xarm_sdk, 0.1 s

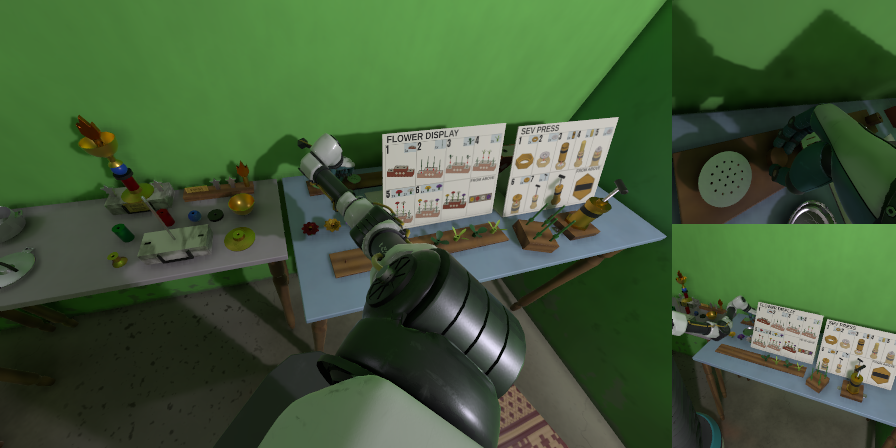R 447 -698 25, 0 0 -100, 6 -100 0, 19, tips 15 29 124, 24 63 126, 6 63 125, -10 43 56, -22 42 51. Base. Head -56 47. Camera 77 -88 622, 32 -55 -77, -83 -56 5
arm.set_servo_cartesian([446.8, -697.7, 25.0, -179.9, -0.1, 3.6])
arm.set_gripper_position(172)
arm.move_thumb(15.1, 28.8, 124.4)
arm.move_index(24.0, 63.4, 125.6)
arm.move_middle(6.2, 63.0, 125.0)
arm.move_ring(-10.0, 43.4, 55.6)
arm.move_little(-21.9, 42.0, 51.0)
base.move(0.0, 0.0, 0.0)
head.move(-56.1, 47.0)

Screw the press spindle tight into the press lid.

arm.set_servo_cartesian([424.1, -724.3, 26.1, -179.9, -0.1, 3.5])
arm.set_gripper_position(40)
arm.move_thumb(17.1, 49.9, 117.6)
arm.move_index(22.0, 51.5, 121.8)
arm.move_middle(6.0, 55.2, 122.0)
arm.move_ring(-10.1, 43.7, 55.4)
arm.move_little(-21.6, 42.0, 51.0)
base.move(0.1, 0.1, 0.0)
